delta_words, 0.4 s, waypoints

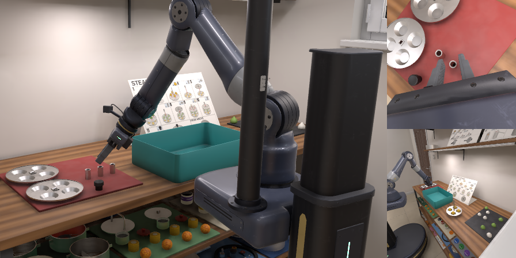R -286 473 1390, -62 79 -2, -4 0 100, 31. Base. Camera 543, 1 26 97, 100 -3 0

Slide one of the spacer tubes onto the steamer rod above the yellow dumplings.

R right 2 down 33 near 2 B500500500
